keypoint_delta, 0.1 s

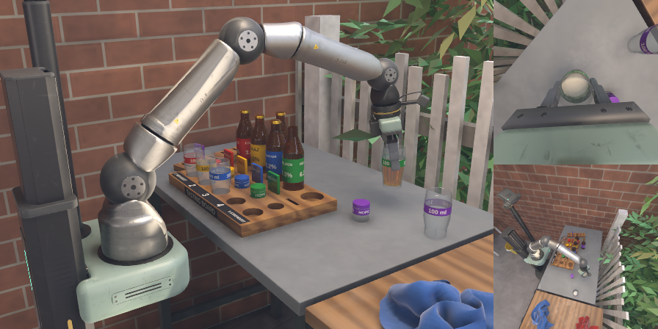R 358 405 1208, 18 98 -2, -13 0 -99, 55. Base. Camera 522, -1 32 95, 100 3 0

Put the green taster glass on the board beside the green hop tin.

R500500500499500496500500505
